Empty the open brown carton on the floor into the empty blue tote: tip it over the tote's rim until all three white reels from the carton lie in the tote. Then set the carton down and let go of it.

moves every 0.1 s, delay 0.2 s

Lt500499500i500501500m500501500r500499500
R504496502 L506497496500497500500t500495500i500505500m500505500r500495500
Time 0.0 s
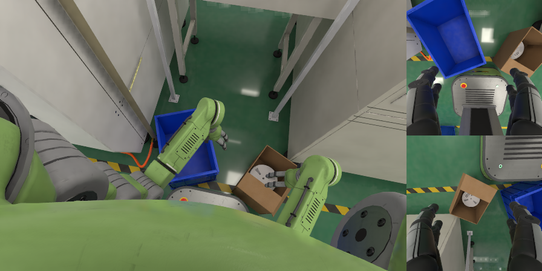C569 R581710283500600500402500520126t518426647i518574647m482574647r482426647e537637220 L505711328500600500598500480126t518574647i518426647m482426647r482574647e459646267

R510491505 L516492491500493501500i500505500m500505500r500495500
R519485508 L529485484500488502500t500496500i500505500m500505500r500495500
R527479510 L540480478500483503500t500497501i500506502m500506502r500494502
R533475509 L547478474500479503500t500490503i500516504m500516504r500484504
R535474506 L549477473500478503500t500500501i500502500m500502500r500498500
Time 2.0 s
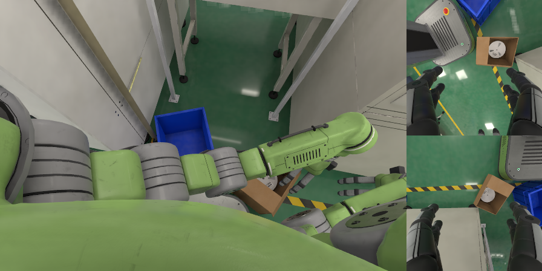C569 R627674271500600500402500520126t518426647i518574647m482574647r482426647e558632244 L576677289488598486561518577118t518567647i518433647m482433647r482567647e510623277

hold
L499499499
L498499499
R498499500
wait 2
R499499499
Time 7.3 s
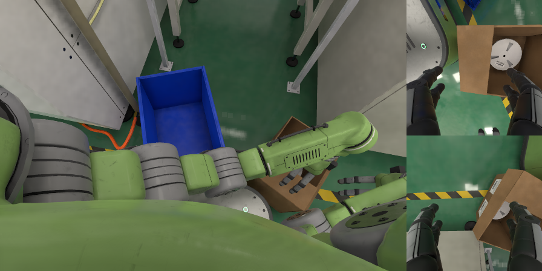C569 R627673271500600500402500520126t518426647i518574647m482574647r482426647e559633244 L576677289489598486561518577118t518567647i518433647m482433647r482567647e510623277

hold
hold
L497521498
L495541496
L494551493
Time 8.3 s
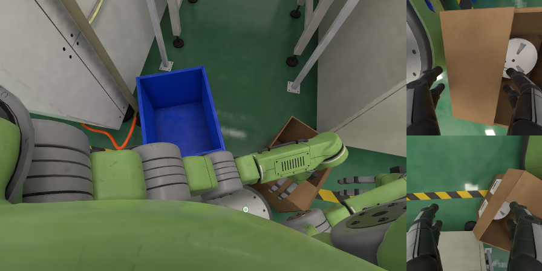C569 R627674271500600500402500520126t518426647i518574647m482574647r482426647e559633244 L573703285488598486561519577118t518567647i518433647m482433647r482567647e508626275

L499508499
hold
hold
Lt500497500i500502500m500503500r500497500
Lt500495500i500504500m500505500r500495500
Li500504500m500505500r500495500
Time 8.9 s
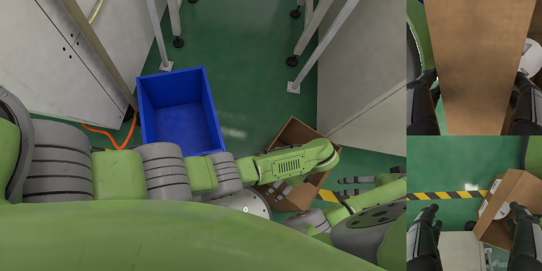C569 R627674271500600500402500520126t518426647i518574647m482574647r482426647e559633244 L573707285489598486561518577117t518566647i518434647m482433647r482566647e508626275

Lt500497500i500504500m500505500r500495500
Li500504500m500505500r500495500
Lt500498500i500504500m500505500r500495500
Lt500498500i500504500m500505500r500495500
Lt500497500i500504500m500505500r500495500
Lt500497500i500504500m500505500r500495500
Lt500496500i500504500m500505500r500495500
Lt500496500i500504500m500501500r500495500
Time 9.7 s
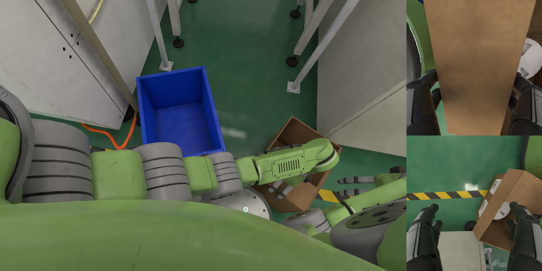C569 R627674272500600500402500520126t518426647i518574647m482574647r482426647e559633244 L573707285489598486561518577099t518558647i518443647m482445647r482554647e508626275

Lt500496500i500504500m500499500r500495500
Lt500496500i500499500r500495500
Lt500496500i500499500r500495500
Lt500497500r500495500
Lt500497500m500501500r500495500
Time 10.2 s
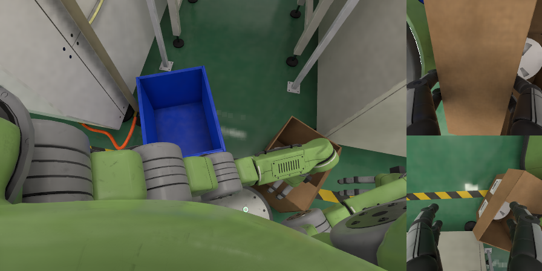C569 R627674272500600500402500520126t518426647i518574647m482574647r482426647e559633244 L573707285489598486561518577091t518552647i518445647m482445646r482546647e508626275

Lt500497500r500495500
Lr500495500
Lt500498500r500495500
Lt500498500r500495500
Lt500498500r500495500
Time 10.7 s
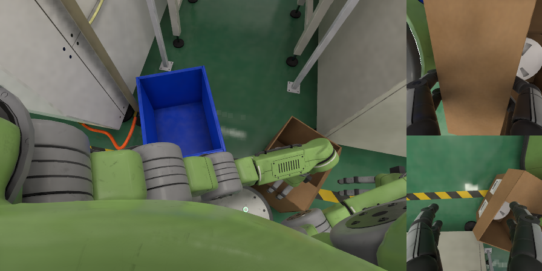C569 R627674272500600500402500520126t518426647i518574647m482574647r482426647e559633244 L573707285489598486561518577087t518548647i518445647m482445646r482539647e508626275

Lt500498500r500501500
Lt500498500r500501500
hold
Lt500498500
hold
Lt500498500
Lt500498500
Lt500496500
Lt500496500
Lt500501500r500499500
Lt500495499i500511501m500513501r500489499
Lt500488498i500522500m500523500r500479496
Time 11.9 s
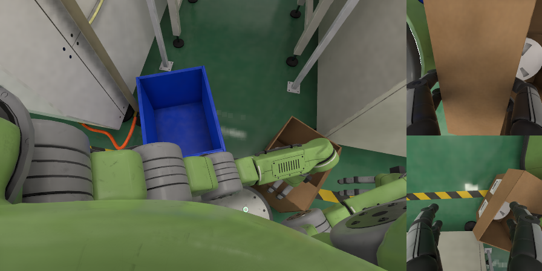C569 R627674271500600500402500520126t518426647i518574647m482574647r482426647e559633244 L573707285489598486561518577080t518540647i518445647m482445646r482538646e508626275

Lt500482497i500529498m500530498r500474494
L500499500t500487498i500528498m500530498r500479495
Lt500492499i500530498m500532497r500485498
Li500528498m500528498r500488499
Li500527498
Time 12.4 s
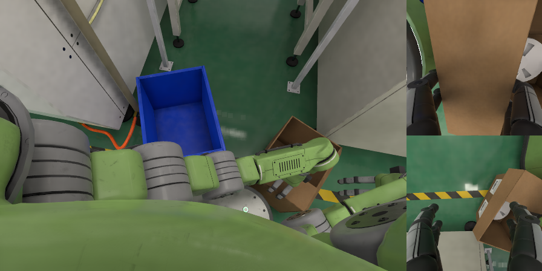C569 R627674271500600500402500520126t518426647i518574647m482574647r482426647e559633244 L573707284487598484561520577065t518530645i518448647m482448647r482526643e509625275

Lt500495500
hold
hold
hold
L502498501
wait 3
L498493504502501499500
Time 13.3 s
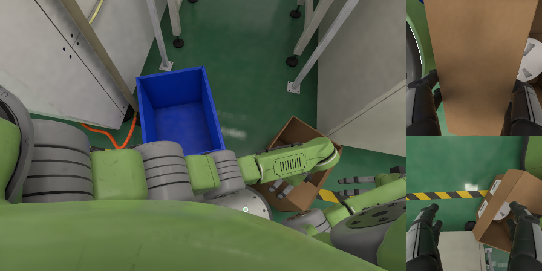C569 R627674271500600500402500520126t518426647i518574647m482574647r482426647e558633244 L573707285488598484561520576066t518530645i518448647m482448647r482526644e509625275

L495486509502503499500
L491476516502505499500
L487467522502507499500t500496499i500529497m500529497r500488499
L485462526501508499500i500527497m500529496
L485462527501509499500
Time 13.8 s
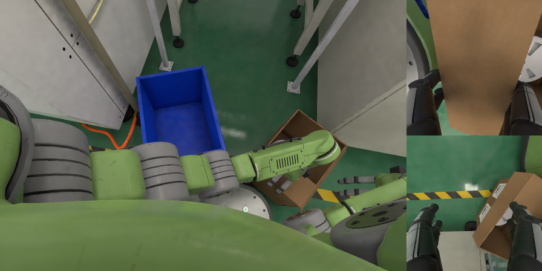C569 R627674271500600500402500520126t518426647i518574647m482574647r482426647e558633244 L569699291487598486566519572060t518528645i518453647m482451647r482526644e504628277

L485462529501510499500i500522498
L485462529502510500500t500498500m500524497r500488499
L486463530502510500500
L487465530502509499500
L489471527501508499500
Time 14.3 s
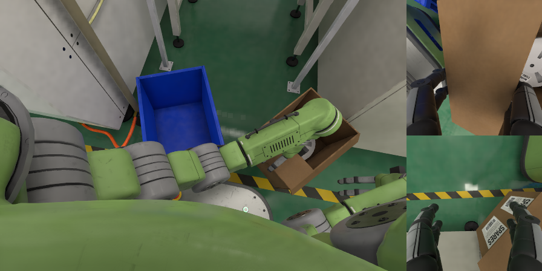C569 R627674271500600500402500520126t518426647i518574647m482574647r482426647e559633244 L561680305485598488578519560058t518528644i518454647m482452647r482526644e501628282

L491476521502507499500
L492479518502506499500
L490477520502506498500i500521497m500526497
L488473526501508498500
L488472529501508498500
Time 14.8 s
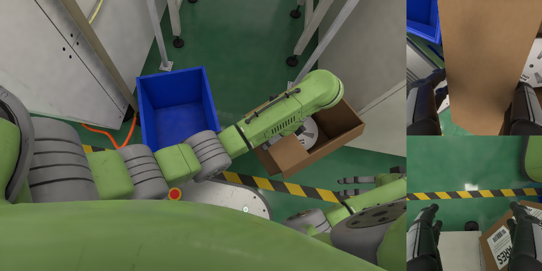C569 R627674271500600500402500520126t518426647i518574647m482574647r482426647e559633244 L556668317483598490585519549058t518528644i518454647m482452647r482526644e501620286

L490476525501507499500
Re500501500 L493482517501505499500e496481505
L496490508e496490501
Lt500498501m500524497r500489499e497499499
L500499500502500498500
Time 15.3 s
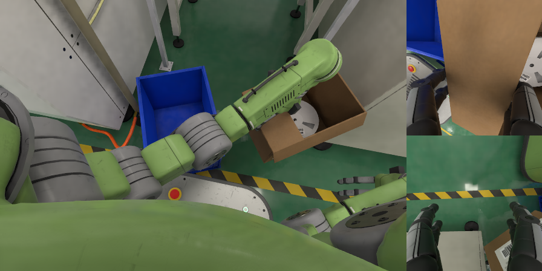C569 R627675271500600500402500520126t518426647i518574647m482574647r482426647e559634243 L552659328482598492589520540058t518528644i518455647m482453647r482526644e500610291

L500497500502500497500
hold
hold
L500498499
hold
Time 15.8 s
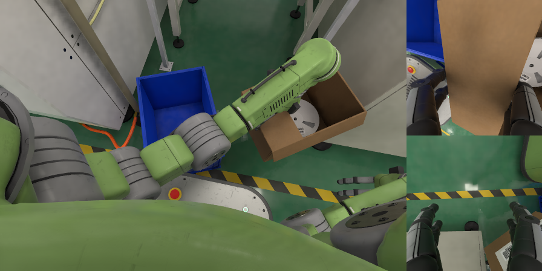C569 R627675271500600500402500520126t518426647i518574647m482574647r482426647e559634243 L552659328483598493590519540059t518530645i518454647m482452647r482526644e499611291

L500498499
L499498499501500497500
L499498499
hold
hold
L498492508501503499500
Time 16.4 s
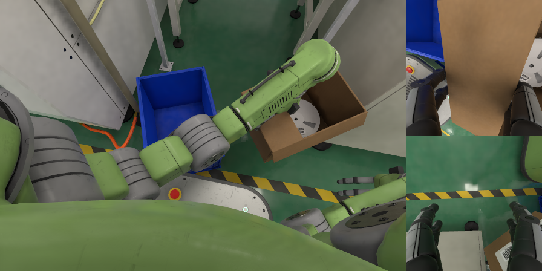C569 R627675271500600500402500520126t518426647i518574647m482574647r482426647e559634243 L552659328484598493590518540059t518530645i518454647m482452647r482526644e499612290

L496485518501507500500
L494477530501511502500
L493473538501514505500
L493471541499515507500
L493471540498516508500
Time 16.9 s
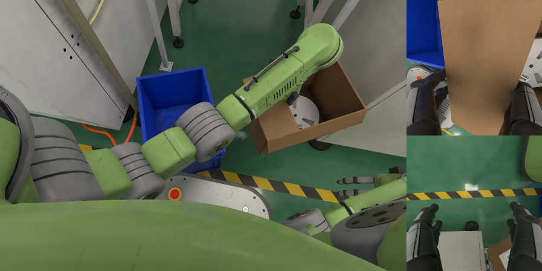C569 R627675271500600500402500520126t518426647i518574647m482574647r482426647e559634243 L550652339477597495594523527059t518530645i518454647m482452647r482526644e503602296

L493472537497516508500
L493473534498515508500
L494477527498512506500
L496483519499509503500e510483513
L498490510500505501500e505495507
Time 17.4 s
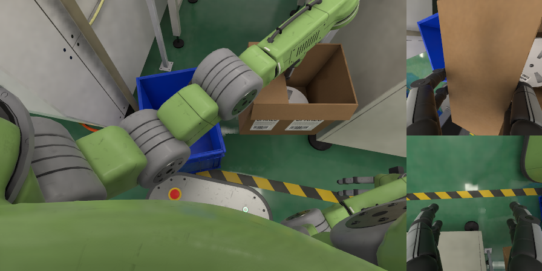C569 R627675271500600500402500520126t518426647i518574647m482574647r482426647e558634243 L545639358459591498591541500059t518530645i518454647m482453647r482526644e512580309

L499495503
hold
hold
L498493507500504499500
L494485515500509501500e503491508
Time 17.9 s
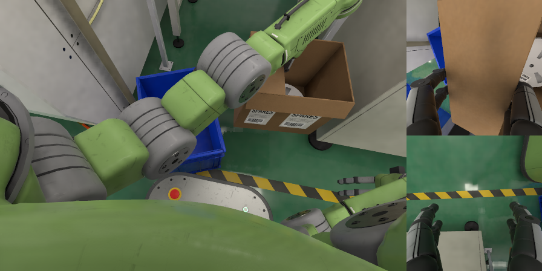C569 R627674271500600500402500520126t518426647i518574647m482574647r482426647e559633243 L545636360457590500590543496059t518530645i518454647m482453647r482526644e513578310

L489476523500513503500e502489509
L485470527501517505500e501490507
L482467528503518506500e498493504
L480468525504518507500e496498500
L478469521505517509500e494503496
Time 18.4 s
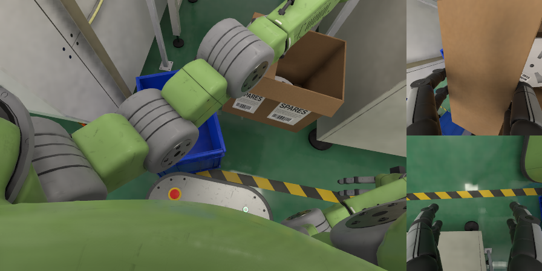C569 R627674271500600500402500520126t518426647i518574647m482574647r482426647e559633243 L539624373450586512582551475059t518530645i518454647m482453647r482526644e512573313

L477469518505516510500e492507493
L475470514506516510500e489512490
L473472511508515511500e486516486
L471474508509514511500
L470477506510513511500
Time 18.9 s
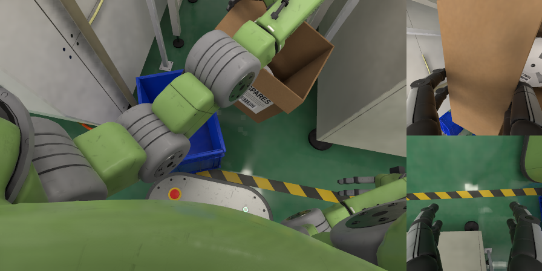C569 R627674271500600500402500520126t518426647i518574647m482574647r482426647e559633243 L526609383443573537561568459059t518530645i518455647m482453647r482526644e506578308

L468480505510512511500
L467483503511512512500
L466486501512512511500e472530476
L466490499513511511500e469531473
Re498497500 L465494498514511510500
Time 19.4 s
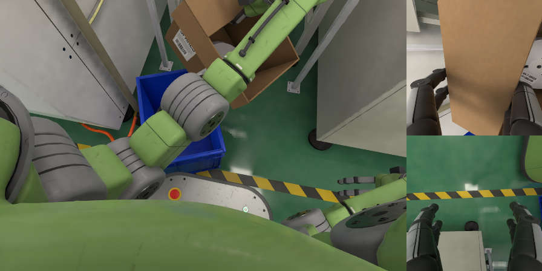C569 R627674271500600500402500520126t518426647i518574647m482574647r482426647e559633243 L510599386443552563536585463059t518530645i518455647m482453647r482526644e493593297

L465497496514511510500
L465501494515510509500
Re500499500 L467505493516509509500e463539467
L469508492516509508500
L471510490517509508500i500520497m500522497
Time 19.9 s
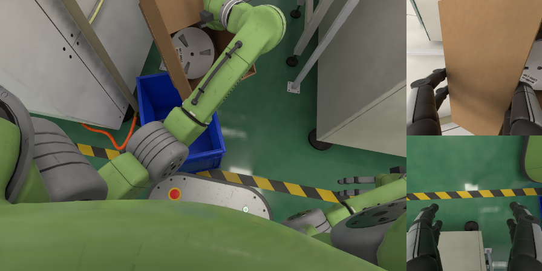C569 R627673271500600500402500520126t518426647i518574647m482574647r482426647e559632243 L492597385451524584515597481059t518530645i518455647m482453647r482527644e473611280

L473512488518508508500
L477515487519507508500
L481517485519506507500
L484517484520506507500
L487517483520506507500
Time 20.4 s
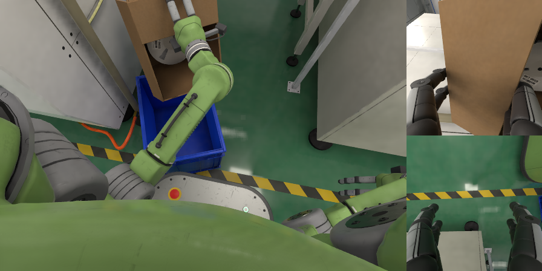C569 R627673271500600500402500520126t518426647i518574647m482574647r482426647e559631243 L480604379463491592502599510060t518530645i518455647m482452647r482527644e456623262

L490517482520505506500
L492517480521504505500
L495515479522503505500
L497512478522502505500
L499509477522502505500
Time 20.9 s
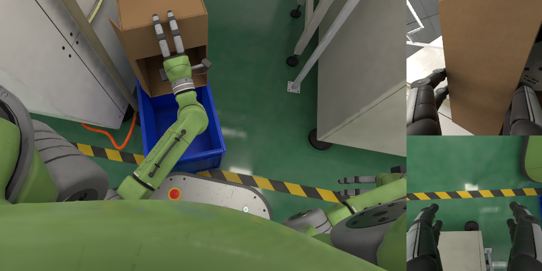C569 R627673271500600500402500520126t518426647i518574647m482574647r482426647e559631244 L475612369474457586494590543060t518530645i518455647m482453647r482527644e448632252

L501507475522502505500
L503504475522501504500
L503502479519500503500
L503500485515500502500m500524497
L501498492509500501500
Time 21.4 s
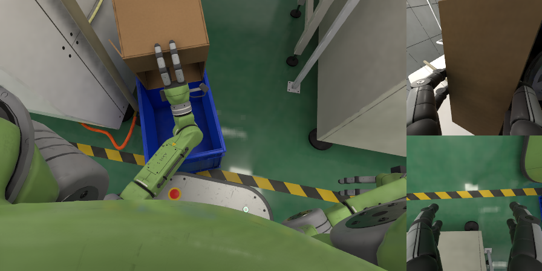C569 R627673271500600500402500520126t518426647i518574647m482574647r482426647e559631244 L476616356481429568490571570059t518530645i518455647m482453647r482527644e449637252

Li500519497m500522497
hold
Lm500524497
L499498499503500501500
hold
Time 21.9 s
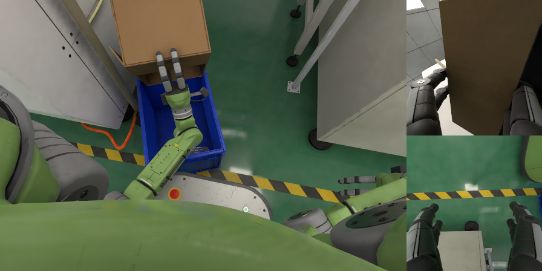C569 R627673271500600500402500520126t518426647i518574647m482574647r482426647e559631244 L477616354482425564489566575059t518530645i518455647m482453647r482527644e450638253

Lm500522497
hold
L500499500
Lm500523497
L499499500502500501500
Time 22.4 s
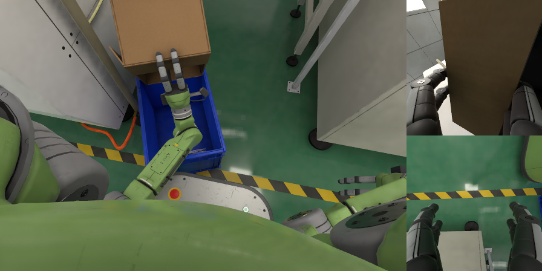C569 R627673271500600500402500520126t518426647i518574647m482574647r482426647e559631244 L477616354482424563489565575059t518530645i518455647m482453647r482527644e450638253

L499498500
hold
hold
hold
L499498505497499500500
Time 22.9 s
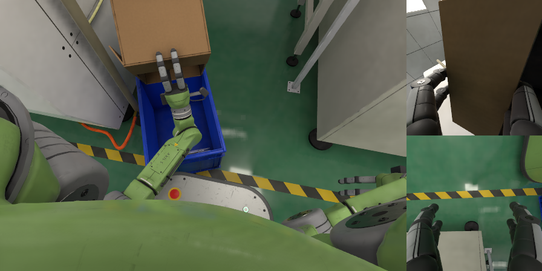C569 R627673271500600500402500520126t518426647i518574647m482574647r482426647e559631244 L477616354483424562489565576059t518530645i518455647m482453647r482527644e450638253

L497497513492499499500
L496494520486499497500
L495491525481498495500
L498489526478498495500
L500486526478497495500
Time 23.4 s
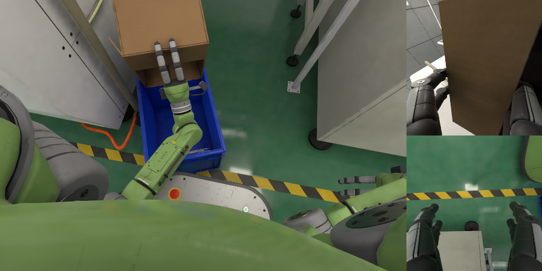C569 R627673271500600500402500520126t518426647i518574647m482574647r482426647e559631244 L475614363478439576490579561059t518530645i518455647m482453647r482527644e449636252

L503482524479497495500
L506479523479496495500
L510478521479495494500
L514477520479494493500
L518477518479493493500
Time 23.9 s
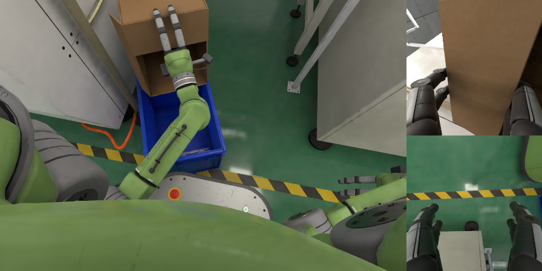C569 R627673271500600500402500520126t518426647i518574647m482574647r482426647e559631244 L477607376467475591496597525059t518530645i518455647m482453647r482527644e452628257

L522477516480492493500
L527479514481491492500
L530482512482490491500
L533485510482489491500
L536489508483489491500
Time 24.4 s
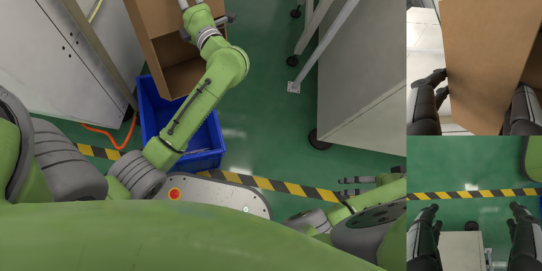C569 R627673271500600500402500520126t518426647i518574647m482574647r482426647e559631243 L489598384452514587509599489059t518530645i518455647m482453647r482527644e470616277

L539493506484488489500
L539497504485487488500
L539502502485487488500
L538507500486486488500
L536513498487486487500
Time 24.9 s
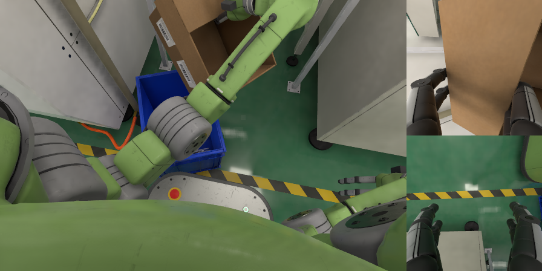C569 R627673271500600500402500520126t518426647i518574647m482574647r482426647e559631243 L508598387440546565532589466059t518530645i518455647m482453647r482527644e493594297

L535517495488486486500
L533521493489485485500
L532524490491485485500
L530528487492484485500
L529530483493483485500
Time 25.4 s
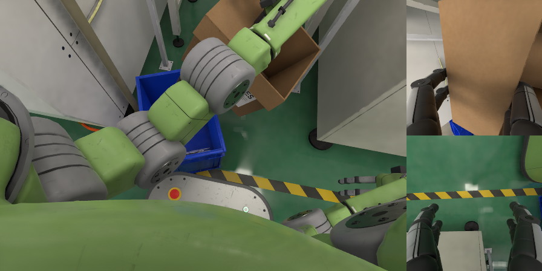C569 R627673271500600500402500520126t518426647i518574647m482574647r482426647e558631243 L527609383439571535560570463059t518530645i518455647m482453647r482527644e508575309

L527531480494482485500
L525533476495481486500
L523534471497480487500e505508503
Re500498500 L521534467498479489500e503512497
L519535461499479490500e500519492
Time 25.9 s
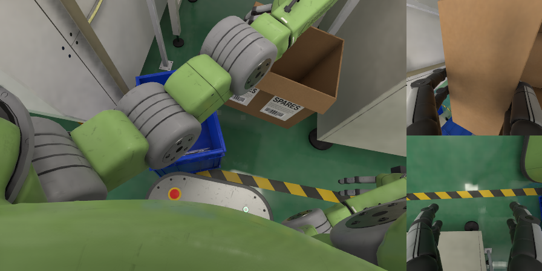C569 R627673271500600500402500520126t518426647i518574647m482574647r482426647e558631243 L541627371449586509584551482059t518530645i518455647m482453647r482527644e515574314

Re501503501 L518536456500478491500e497524487
L516536452500478492500e495528483
L514536449500479494500e493530480
L512535447500480495500e492530477
Re501504500 L510535446500481496500e491529476
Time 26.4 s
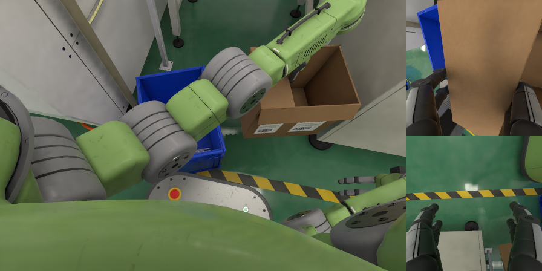C569 R627674271500600500402500520126t518426647i518574647m482574647r482426647e558632243 L550647347461591491590540517059t518530645i518455647m482453647r482527644e514587306

L509536446500481497500e491530476
L510537447500482498500e492529477
L510539450500482499500e493529479
L510543452500482499500
L511547456500483498500
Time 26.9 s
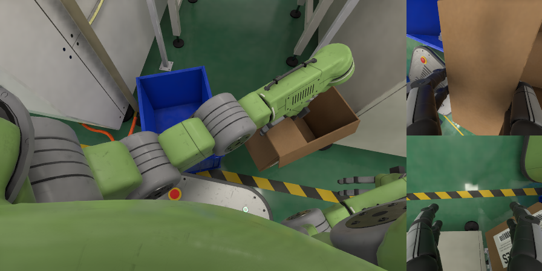C569 R627674271500600500402500520126t518426647i518574647m482574647r482426647e559633244 L556667319468592479580538546059t518530645i518455647m482453647r482527644e510602293

L512549460501483498500
L513552465501484498500
L513553471501484498500
L512545479501487497500
L509534486501490497500
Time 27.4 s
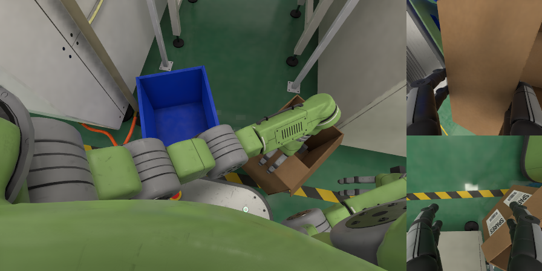C569 R627673271500600500402500520126t518426647i518574647m482574647r482426647e559633244 L562694298474592471562539568059t518530645i518455647m482453647r482527644e510617286

L507522493501494497500
L505515496501496497500
L504507499
hold
hold
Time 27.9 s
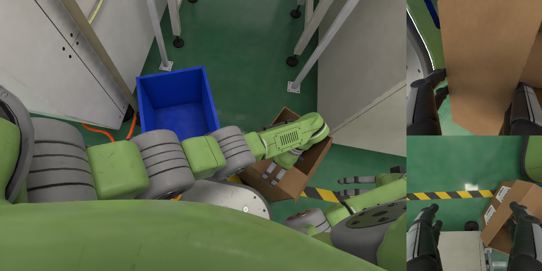C569 R627673271500600500402500520126t518426647i518574647m482574647r482426647e559633244 L565705293479592467555539574059t518530645i518455647m482453647r482526644e513616286

hold
L501501501500500499500t500498500i500510499m500513499r500494500
Lt500501500i500501500m500501500r500501500
Li500499500m500499500
Lt500502500i500499500m500499500r500501500
Lt500502500i500499500m500499500r500502500
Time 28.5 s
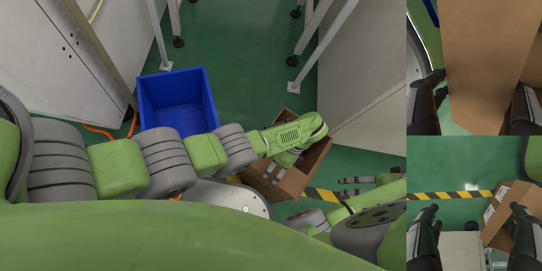C569 R627673271500600500402500520126t518426647i518574647m482574647r482426647e559633244 L566705294480592467555539574062t518531645i518452647m482450647r482528644e514615287

Lt500503500i500499500r500502500
Lt500515501i500493500m500493500r500515501
Lt500524500i500485499m500486500r500527501
L499499499t500522501i500483500m500482500r500529501
Lt500514500i500483499m500484499r500522500
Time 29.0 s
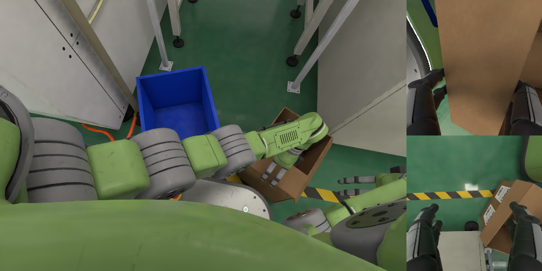C569 R627673271500600500402500520126t518426647i518574647m482574647r482426647e559633244 L566706294480592467555538574079t518542646i518446647m482445647r482537645e514616286

Lt500513501i500489500m500491500r500516501
Lt500514500r500514500
Lt500509500
Lt500505500
Lt500503500
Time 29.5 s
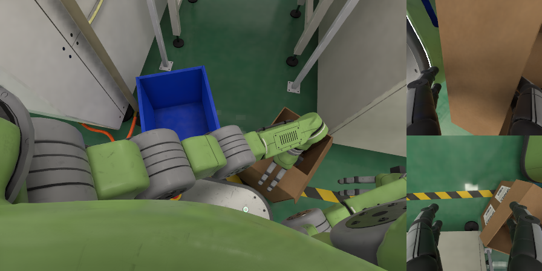C569 R627673271500600500402500520126t518426647i518574647m482574647r482426647e559633244 L566706294480592467555538574126t518570647i518426647m482425647r482572647e514616286

hold
L501494502
L502485505
L505472509
L507461513
